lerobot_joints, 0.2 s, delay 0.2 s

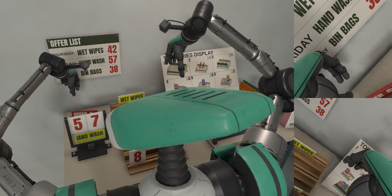R joints 154 48 -81 100 98 -104 53, 477 -169 296, 0 0 -100, 100 0 0, 96, tips 15 -12 123, 21 106 124, 4 106 125, -13 107 122, -28 104 102. L joints 128 45 -86 81 84 -69 23, 692 194 147, 11 -2 -99, -96 26 -11, 23, tips 15 -28 125, 24 -66 126, 7 -66 125, -9 -40 66, -21 -39 59. Torso joints 108. Base. Camera -143 152 598, 80 -28 -53, -32 -95 1
{"right_j1.pos": 153.7, "right_j2.pos": 48.4, "right_j3.pos": -81.3, "right_j4.pos": 99.8, "right_j5.pos": 98.0, "right_j6.pos": -103.5, "right_j7.pos": 52.9, "right_grip.pos": 100, "right_thumb_x.pos": 15.0, "right_thumb_y.pos": -12.0, "right_thumb_z.pos": 123.1, "right_index_x.pos": 21.1, "right_index_y.pos": 105.6, "right_index_z.pos": 124.2, "right_middle_x.pos": 3.9, "right_middle_y.pos": 106.3, "right_middle_z.pos": 125.3, "right_ring_x.pos": -12.5, "right_ring_y.pos": 106.7, "right_ring_z.pos": 121.6, "right_little_x.pos": -28.1, "right_little_y.pos": 104.4, "right_little_z.pos": 102.2, "left_j1.pos": 127.8, "left_j2.pos": 45.1, "left_j3.pos": -86.4, "left_j4.pos": 80.9, "left_j5.pos": 84.1, "left_j6.pos": -69.1, "left_j7.pos": 23.3, "left_grip.pos": 24, "left_thumb_x.pos": 15.2, "left_thumb_y.pos": -28.0, "left_thumb_z.pos": 124.7, "left_index_x.pos": 23.7, "left_index_y.pos": -65.7, "left_index_z.pos": 125.8, "left_middle_x.pos": 6.8, "left_middle_y.pos": -66.2, "left_middle_z.pos": 125.3, "left_ring_x.pos": -9.5, "left_ring_y.pos": -40.3, "left_ring_z.pos": 65.5, "left_little_x.pos": -21.3, "left_little_y.pos": -39.3, "left_little_z.pos": 59.3, "t1.pos": 107.8, "forward.pos": 0.0, "left.pos": 0.0, "turn_left.pos": 0.0}

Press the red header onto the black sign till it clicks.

{"right_j1.pos": 153.8, "right_j2.pos": 48.3, "right_j3.pos": -81.2, "right_j4.pos": 99.8, "right_j5.pos": 98.0, "right_j6.pos": -103.6, "right_j7.pos": 52.9, "right_grip.pos": 100, "right_thumb_x.pos": 14.9, "right_thumb_y.pos": -12.0, "right_thumb_z.pos": 123.1, "right_index_x.pos": 21.1, "right_index_y.pos": 105.6, "right_index_z.pos": 124.3, "right_middle_x.pos": 3.9, "right_middle_y.pos": 106.3, "right_middle_z.pos": 125.3, "right_ring_x.pos": -12.6, "right_ring_y.pos": 106.7, "right_ring_z.pos": 121.6, "right_little_x.pos": -28.1, "right_little_y.pos": 104.3, "right_little_z.pos": 102.2, "left_j1.pos": 122.7, "left_j2.pos": 47.2, "left_j3.pos": -90.5, "left_j4.pos": 89.6, "left_j5.pos": 77.7, "left_j6.pos": -62.4, "left_j7.pos": 32.6, "left_grip.pos": 17, "left_thumb_x.pos": 15.2, "left_thumb_y.pos": -31.0, "left_thumb_z.pos": 124.7, "left_index_x.pos": 23.7, "left_index_y.pos": -62.6, "left_index_z.pos": 125.7, "left_middle_x.pos": 6.8, "left_middle_y.pos": -63.3, "left_middle_z.pos": 125.3, "left_ring_x.pos": -9.5, "left_ring_y.pos": -40.4, "left_ring_z.pos": 65.5, "left_little_x.pos": -21.0, "left_little_y.pos": -39.1, "left_little_z.pos": 58.7, "t1.pos": 107.5, "forward.pos": 0.2, "left.pos": 0.2, "turn_left.pos": 0.0}
